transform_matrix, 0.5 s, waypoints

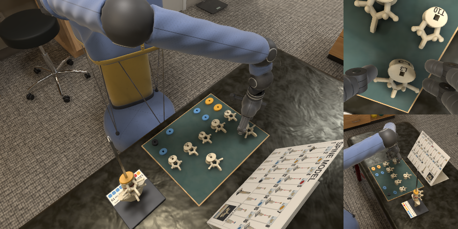R 687 312 729, -1 1 -100, -63 78 2, 68, tips 0 -46 174, 15 44 175, -15 44 175. Base. Camera 1097 -185 1551, -56 23 -79, 41 91 -3
matrix: -0.777 -0.629 -0.008 0.687 -0.629 0.777 0.014 0.312 -0.002 0.016 -1.000 0.729; gripper: 0.068; thumb: 0.000 -0.046 0.174; index: 0.015 0.044 0.175; middle: -0.015 0.044 0.175
base: 0.000 0.000 0.000

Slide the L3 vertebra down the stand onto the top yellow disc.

matrix: -0.776 -0.630 -0.005 0.686 -0.630 0.776 0.017 0.312 -0.006 0.016 -1.000 0.705; thumb: 0.000 -0.046 0.173
